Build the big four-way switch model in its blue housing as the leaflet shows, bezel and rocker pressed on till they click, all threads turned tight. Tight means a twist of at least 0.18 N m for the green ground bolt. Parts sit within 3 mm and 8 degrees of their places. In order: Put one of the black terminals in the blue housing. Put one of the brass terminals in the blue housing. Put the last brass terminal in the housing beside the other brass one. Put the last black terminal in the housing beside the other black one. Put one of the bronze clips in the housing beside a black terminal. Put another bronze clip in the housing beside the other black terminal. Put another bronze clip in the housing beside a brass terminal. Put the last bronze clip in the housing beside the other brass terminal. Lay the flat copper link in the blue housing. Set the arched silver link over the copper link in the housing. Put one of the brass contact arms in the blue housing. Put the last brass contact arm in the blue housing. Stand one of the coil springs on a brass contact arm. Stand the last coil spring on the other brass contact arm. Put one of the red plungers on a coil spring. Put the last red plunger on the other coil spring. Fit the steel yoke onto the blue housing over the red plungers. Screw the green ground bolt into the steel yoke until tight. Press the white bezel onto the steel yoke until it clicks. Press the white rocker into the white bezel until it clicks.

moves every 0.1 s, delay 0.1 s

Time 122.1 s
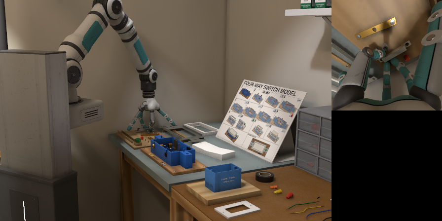C512 R477624756500600500463500593021t500481646i612464630m511515646r489515647l387463629e438483702

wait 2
Rt500503500m498498500r502497500
Rt500505500m497496500r503496500
Rr503496500
Rt500505500m497496500r503496500
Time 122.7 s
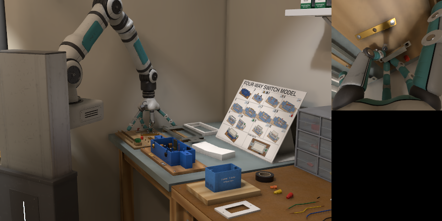C512 R477624756500600500463500593017t500484646i612464630m510513647r490514647l387463629e438483702

Rt500499500m499499500r503495500
Rt500505497i499500501m497496497r503495497l502500502
Rt500512492i495501504m494491493r506492493l505502505
Rt500517489i494502505m492488491r508489490l506502505
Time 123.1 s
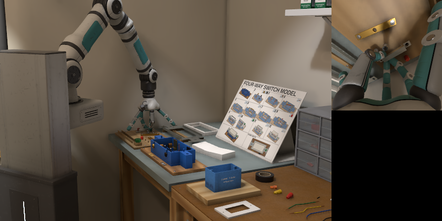C512 R477624756500600500463500593012t500485647i612464630m508511647r492511648l387463629e438483702

R501493499t500516490i494502505m493490493r507490492l506502505
R500483499i494502505m494490494l506502505
R501470494500503500500i494502505r506490493l506502505
R502458487500509500500i494502504m495489493l506502505
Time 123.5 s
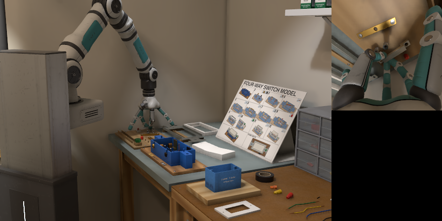C512 R477621756500600500463500593009t500487645i606466635m507510646r493510645l394466635e437482701

R506461474500517500500i494502504r505489493l506502504
R510476459500526500500i494502504
R513491449501533501500i493502504
R514497445501535501500l504501502
